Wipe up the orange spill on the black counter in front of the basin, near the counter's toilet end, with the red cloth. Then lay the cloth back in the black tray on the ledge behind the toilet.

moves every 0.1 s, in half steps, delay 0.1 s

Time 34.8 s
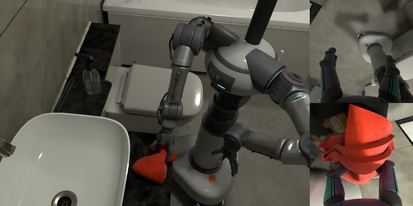C551 R515708363485586452595500470017t500486593i508515596m492513597e532627416 L571717363500600500436500577083t500550596i508451597m492451597e609646335

R501504527
R500504534
R500504537503500500500
R500504537
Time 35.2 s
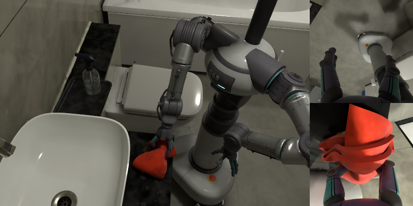C551 R515708368485586452595500470017t500486593i508515596m492513597e532625417 L571717363500600500436500577083t500550596i508451597m492451597e609646335

R500504537
R500504537
R502504538
R500504537
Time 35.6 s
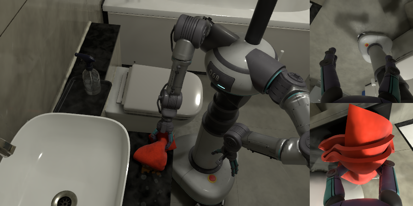C551 R516708375485587452595500470017t500486593i508515596m492513597e533622419 L571717363500600500436500577083t500550596i508451597m492451597e609646335

R500504534
R499504523
hold
R500504506
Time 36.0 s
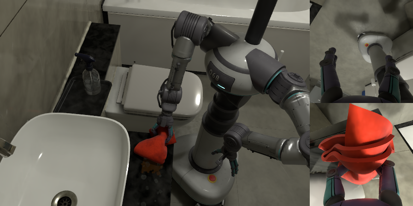C551 R516708381485586452595500470017t500486593i508515596m492513597e533620420 L571717363500600500436500577083t500550596i508451597m492451597e609646335

R502504504503500500500
hold
R500504503
R499502504
